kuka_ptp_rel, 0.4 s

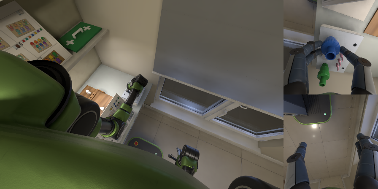R joints -1 -38 112 0 -108 1, 153 -219 70, 11 0 -99, 99 0 11, 126, tips 0 -75 146, 12 74 147, -12 74 147. L joints -1 2 94 -40 -101 -86, 469 284 148, 0 0 -100, -16 99 0, 42, tips 0 31 145, 12 -29 147, -12 -29 146. Torso joints 784. Base. Head 25 62. Camera 91 27 991, 42 20 -88, 42 -91 0

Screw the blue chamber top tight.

R: PTP_REL {A1 0.06, A2 -0.02, A3 0.00, A4 -0.03, A5 0.02, A6 -0.07}
L: PTP_REL {A1 4.34, A2 -7.52, A3 7.79, A4 15.09, A5 28.22, A6 -43.27}
L: GRIP(25.7)
L: SET_thumb({thumb_x 0.0, thumb_y -3.9, thumb_z -0.6})
L: SET_index({index_x 0.0, index_y 3.6, index_z -0.3})
L: SET_middle({middle_x 0.0, middle_y 2.7, middle_z -0.4})
